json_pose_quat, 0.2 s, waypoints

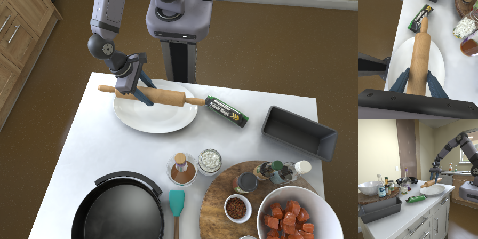R 460 -3 102, 1 36 -93, 100 -2 0, 55. Camera 823 201 807, -37 -11 -92, -16 99 -5
{"arm": {"position": [0.460, -0.003, 0.102], "rotation": [0.127, -0.701, -0.690, -0.130], "gripper": 0.055}}

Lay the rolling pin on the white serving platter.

{"arm": {"position": [0.461, -0.002, 0.090], "rotation": [0.129, -0.696, -0.693, -0.133], "gripper": 0.045}}
